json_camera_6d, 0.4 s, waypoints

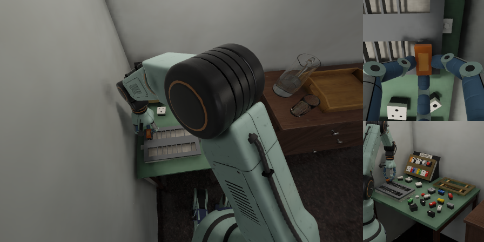R -156 46 666, 3 61 79, -92 -30 26, 20, tips 0 -19 146, 17 9 146, -14 9 145. Base. Camera 666, 0 -50 -87
{"arm": {"position": [-0.156, 0.046, 0.666], "rotation": [-0.399, 0.733, -0.551, -0.917, -0.300, 0.264], "gripper": 0.020, "thumb": [0.000, -0.019, 0.146], "index": [0.017, 0.009, 0.146], "middle": [-0.014, 0.009, 0.145]}, "base": [0.000, 0.000, 0.000]}

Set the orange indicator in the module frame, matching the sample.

{"arm": {"position": [-0.155, 0.049, 0.671], "rotation": [-0.398, 0.773, -0.494, -0.917, -0.322, 0.235], "gripper": 0.005, "thumb": [0.000, -0.009, 0.142], "index": [0.007, -0.001, 0.139], "middle": [-0.009, 0.005, 0.142]}, "base": [0.000, 0.000, 0.000]}
